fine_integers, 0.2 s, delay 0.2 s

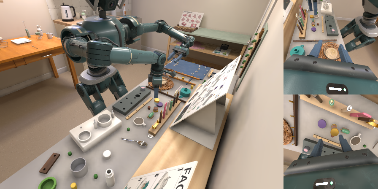R 435 -32 127, 2 5 -100, 55 -84 -3, 52. L 367 309 196, -21 -85 -48, -97 26 -3, 54. Base. Camera 741 -650 605, -44 68 -59, 82 57 4
43461,-3235,12665,-29731,-8873,-456,5223,36732,30879,19617,13100,-17398,8167,5413,0,0,0

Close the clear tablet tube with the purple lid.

45371,-4519,11454,-30343,-8082,61,5223,36735,30897,19610,13097,-17397,8167,5413,0,-23,0
